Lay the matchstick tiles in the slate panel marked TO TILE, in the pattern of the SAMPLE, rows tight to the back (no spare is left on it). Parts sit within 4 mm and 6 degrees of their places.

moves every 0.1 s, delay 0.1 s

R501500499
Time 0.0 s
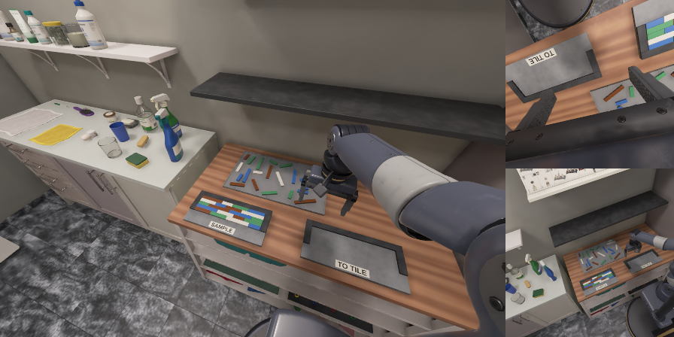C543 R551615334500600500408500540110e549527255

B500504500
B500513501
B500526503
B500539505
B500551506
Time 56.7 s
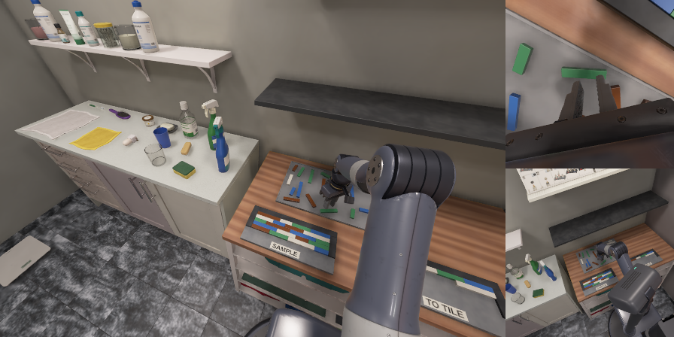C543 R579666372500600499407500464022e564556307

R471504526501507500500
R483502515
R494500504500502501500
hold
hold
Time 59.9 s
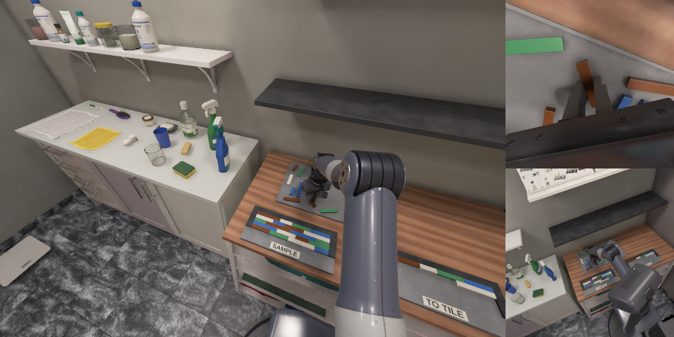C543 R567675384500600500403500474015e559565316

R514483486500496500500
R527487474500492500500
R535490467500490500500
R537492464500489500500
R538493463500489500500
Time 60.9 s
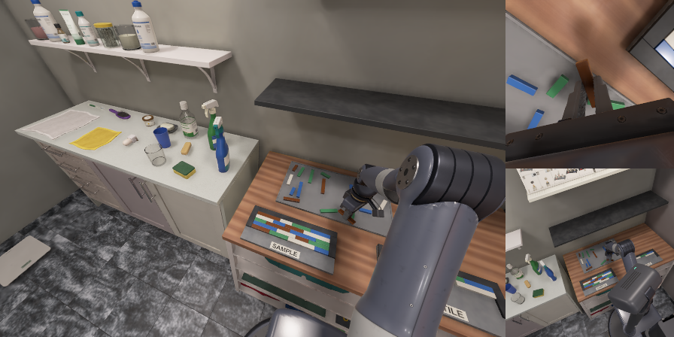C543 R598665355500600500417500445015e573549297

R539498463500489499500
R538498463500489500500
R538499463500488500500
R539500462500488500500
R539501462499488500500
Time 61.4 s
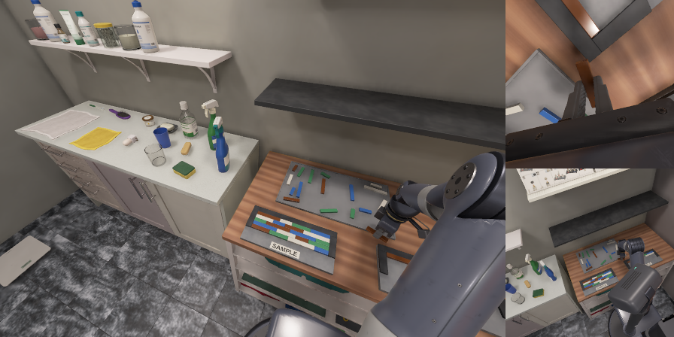C543 R619664336500600501430501428015e583546287

R538502464499489499500
R537502464500489499500
R538503463500488499500
R538504463500488500500
R537505465500489500500
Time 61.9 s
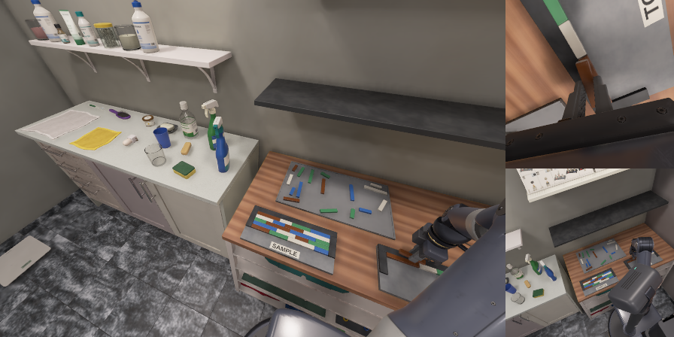C543 R640666316500600501448501415015e594547278

R535506467500490499500
R529507471499491499500
R516504483
R505501494500498500500
hold
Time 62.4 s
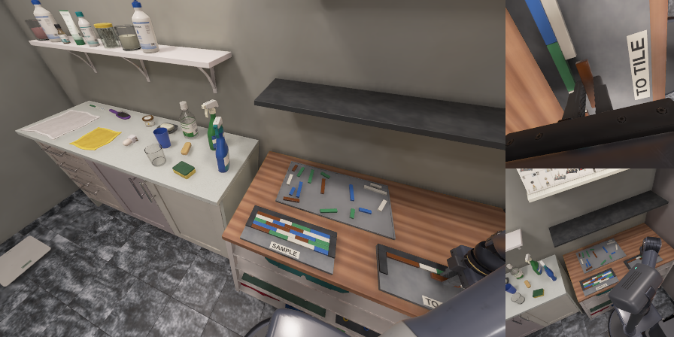C543 R656669300500600501462501407015e603551272

R499499500
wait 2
R499500501
R498500501
hold
R499499500
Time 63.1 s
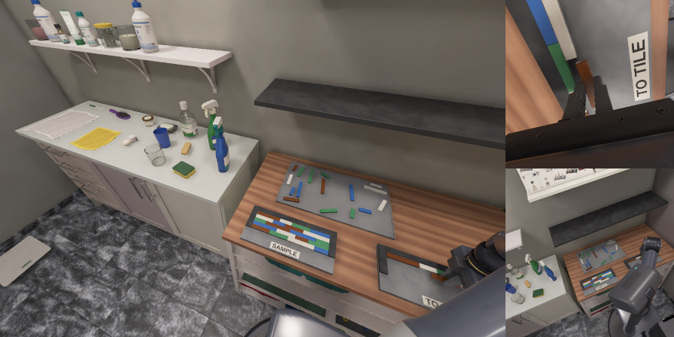C543 R656669301500600501463501407015e603551272

hold
hold
R500505499500501500500
R500510499
R500511500
R501507500
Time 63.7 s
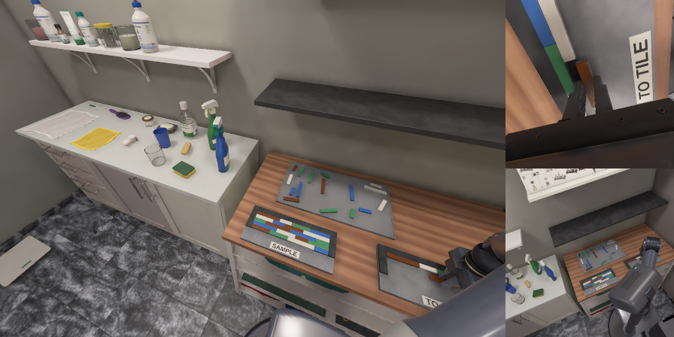C543 R656672301500600501462500407015e604552272

R502504500
R502501499
R502500499
hold
R500500499
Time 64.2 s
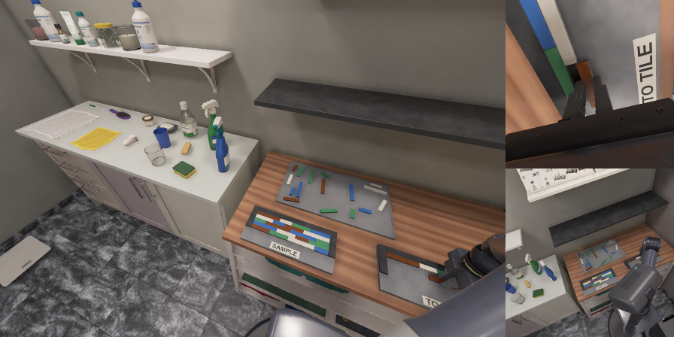C543 R657673301500600501462501407015e606554273

hold
R500500499500500500510
R500500499500500500507
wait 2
R499498500
R499493500
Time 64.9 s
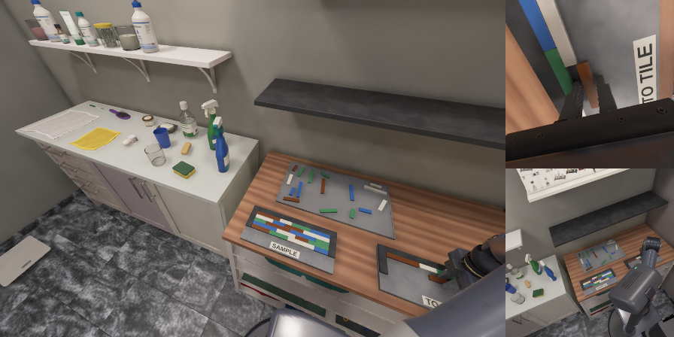C543 R657673301500600501462501407022e606554273

R498489498
R492492486
R487498475
R491504481
R497508494
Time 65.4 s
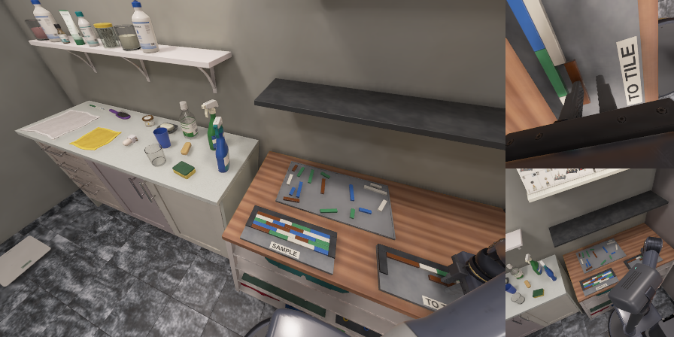C543 R654671295500600501462501407022e603550269

R503507506
R506502513
R505500510
R502500504
hold
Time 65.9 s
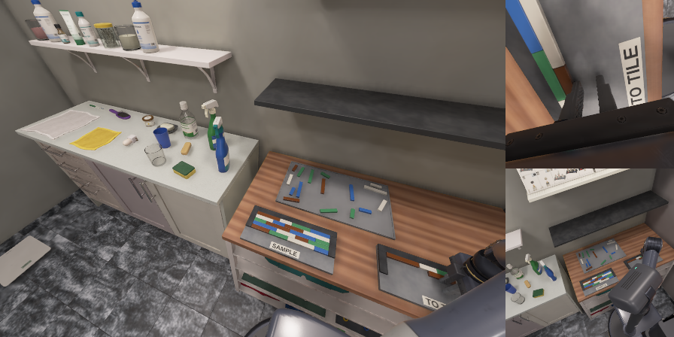C543 R655673297500600500462500407022e605552271

hold
R497494494
R494488492
R490487508
R486489528
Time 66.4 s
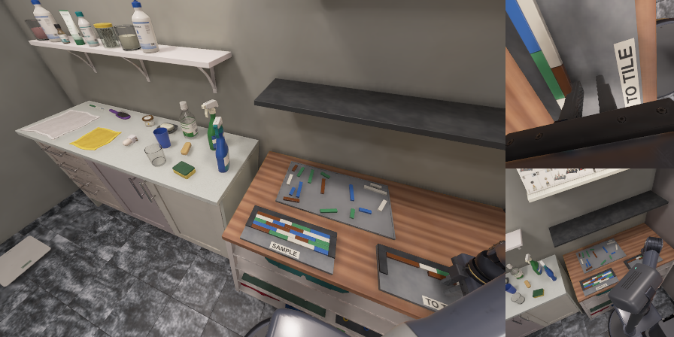C543 R654671295500600501462501407022e603550269

R483491541500499500500
R482492544
R481494545500499500500
R481495546
R481496546500499500500
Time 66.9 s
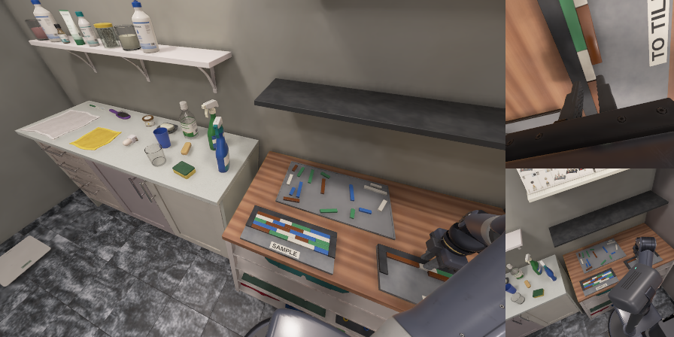C543 R646666316500600500463500407022e597549278

R482496544500499500500
R481498545
R481499546501499500500
R482500545
R482501546500499500500
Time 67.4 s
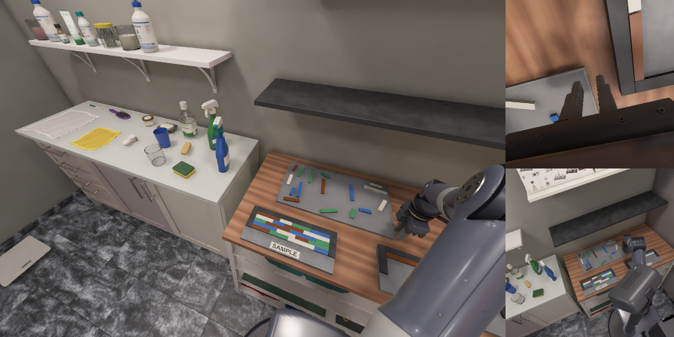C543 R635665341500600500465500406022e592554291

R481503545500499500500
R482504544501499500500
R483505541501499500500
R486506535
R492503519
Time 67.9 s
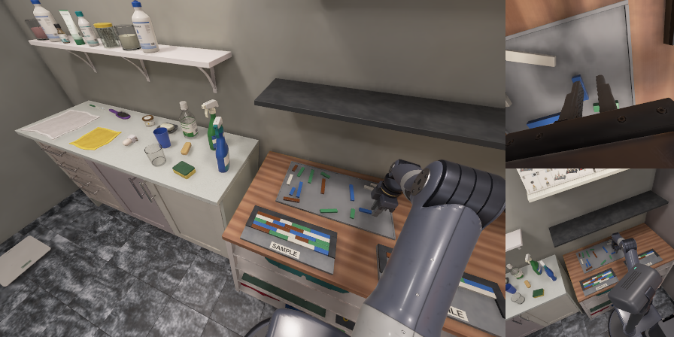C543 R625667365500600500467500406022e587564304

R497500506
hold
hold
hold
hold
R501500498
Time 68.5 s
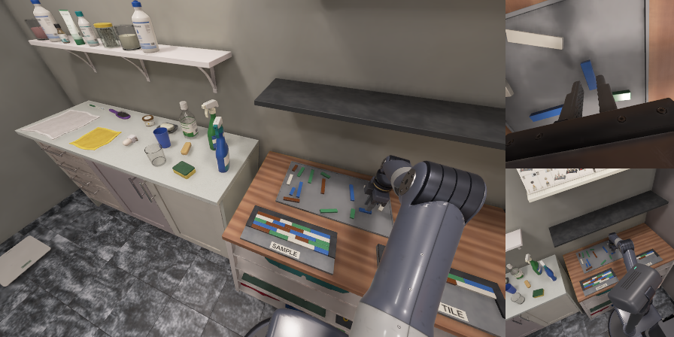C543 R623668371500600500467500406022e587566307

R501500498500499500500
hold
hold
R500507499
R500514499
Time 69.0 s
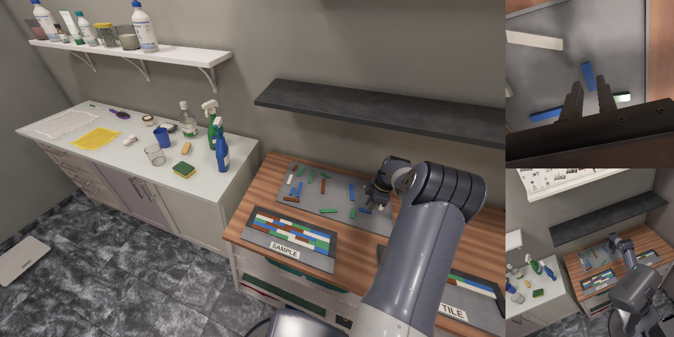C543 R624668370500600500468500405022e587566307

R500516499500500501500
R500512499
R500507499
hold
hold
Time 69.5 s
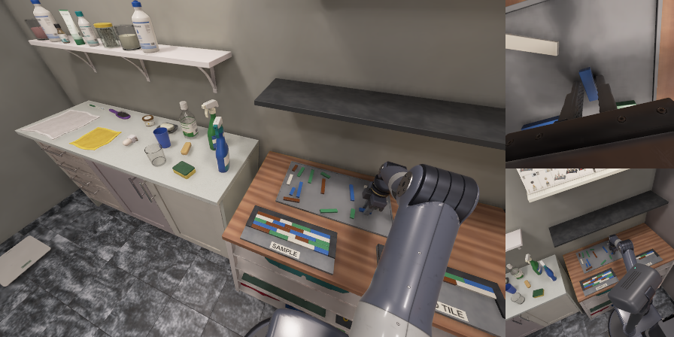C543 R624675370499600500467500405022e588570309

hold
hold
R500499499500500500478
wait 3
R500498499
R500491499
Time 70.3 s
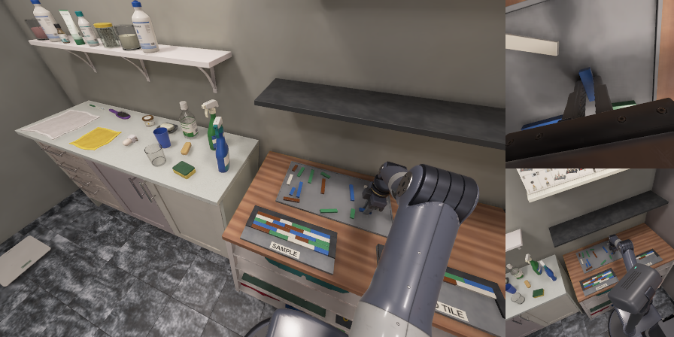C543 R624675370499600500467500405015e588570309

R500483496
R504481481500501500500
R510484464
R513486453500501500500
R514489449500501500500
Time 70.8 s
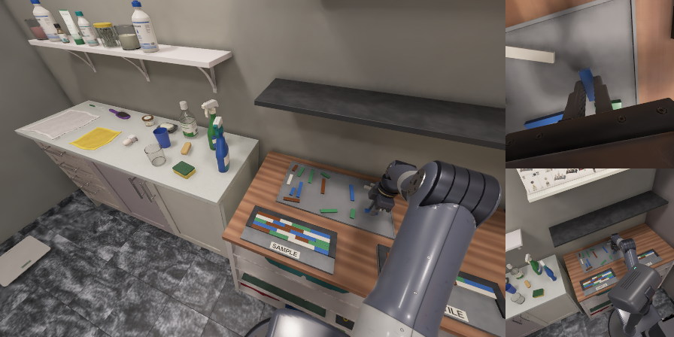C543 R626668362499600500467500406015e588562303

R514492445500502500500
R515495445
R514498447500501500500
R514500446
R514503445499501500500
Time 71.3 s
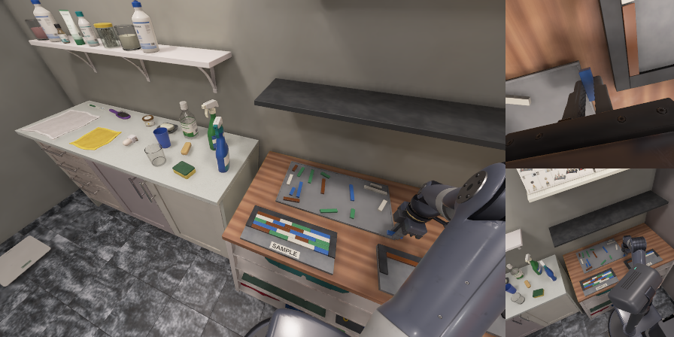C543 R634665335499600501464501407015e591551287

R514506448499502500500
R513509452
R511510459
R506507476
R502502492
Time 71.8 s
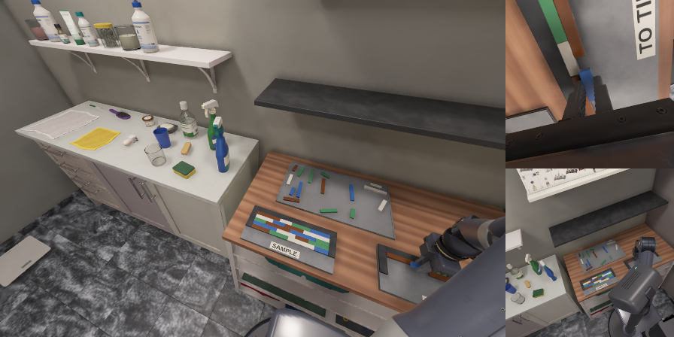C543 R641668308499600501462500407015e596547275

hold
R499499500
R499500500
R499505500500501499500
R500510500
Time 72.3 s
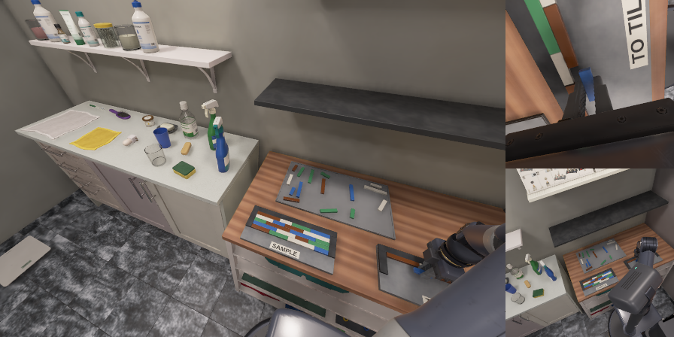C543 R642669306500600500462500407015e596547275

R500510500
R501507500
R502504499
R503501498
hold
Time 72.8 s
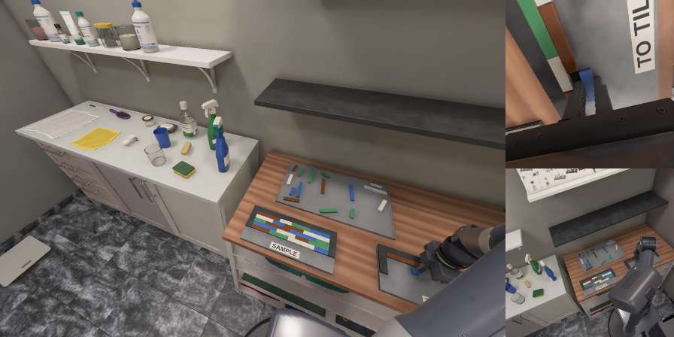C543 R642673306500600500462500408015e598549276

hold
hold
R500500500500500500510
R500500500501500500507
hold
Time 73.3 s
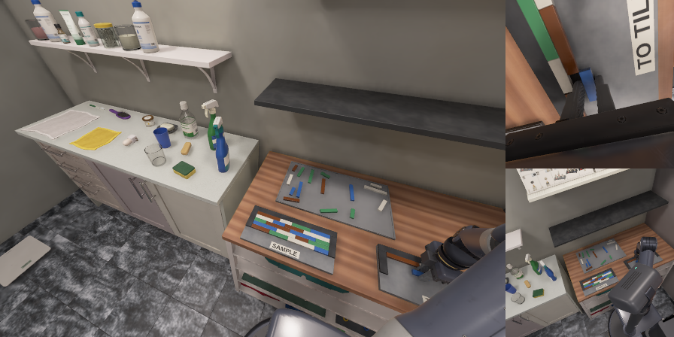C543 R643674306500600500462500408023e599549276

hold
R500496499
R499490499
R495490491
R489494478
